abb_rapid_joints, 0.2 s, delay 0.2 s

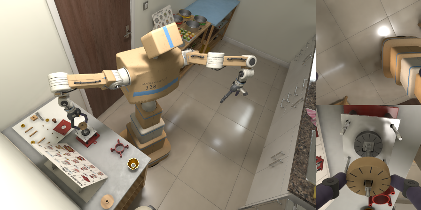R joints -14 117 -112 117 49 15 -35, 9 -544 188, 28 15 -95, -47 88 0, 52, tips 0 -35 146, 0 34 147. L joints 126 -13 104 91 84 34 -76, 385 415 402, 0 0 -100, 0 -100 0, 126, tips 0 75 146, 0 -74 147. Torso joints 643. Base. Camera 765 -502 1305, -48 37 -79, 50 86 10
T_ROB_R: MoveAbsJ [-14.3,116.7,-111.7,117.4,48.7,14.6,-34.9], vmax, fine, tool0;
T_ROB_R: g_MoveTo 52.2;
T_ROB_R: Set_thumb [0.0,-34.7,146.2];
T_ROB_R: Set_index [0.0,34.1,146.6];
T_ROB_L: MoveAbsJ [125.5,-12.6,104.5,91.0,83.7,34.3,-76.0], vmax, fine, tool0;
T_ROB_L: g_MoveTo 126.1;
T_ROB_L: Set_thumb [0.0,74.5,146.0];
T_ROB_L: Set_index [0.0,-74.1,146.5];
Set_torso [642.7];
Set_base [0.0,0.0,0.0];

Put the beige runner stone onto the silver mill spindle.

T_ROB_R: MoveAbsJ [-12.6,108.5,-109.4,112.4,46.4,9.6,-34.6], vmax, fine, tool0;
T_ROB_R: g_MoveTo 37.3;
T_ROB_R: Set_thumb [0.0,-22.3,144.0];
T_ROB_R: Set_index [0.0,16.0,142.6];
T_ROB_L: MoveAbsJ [125.5,-12.5,104.5,91.0,83.6,34.3,-76.0], vmax, fine, tool0;
Set_base [-0.1,0.0,0.0];
